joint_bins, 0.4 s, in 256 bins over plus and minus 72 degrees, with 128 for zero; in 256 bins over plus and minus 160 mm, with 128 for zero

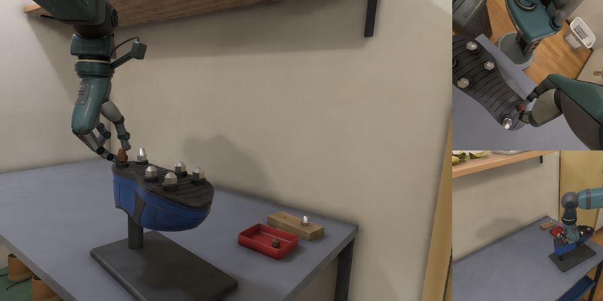R joints -60 17 81 82 -140, 340 424 216, 56 21 -80, -75 -28 -60, 7, tips 15 31 124, 15 62 126, 7 45 64. Torso joints 468. Base. Camera 209 -186 328, 51 84 -17, 86 -51 4

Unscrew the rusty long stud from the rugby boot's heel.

127 126 131 123 145 43 128 120 129 128 136 128 128 128 129 128 128 128 128
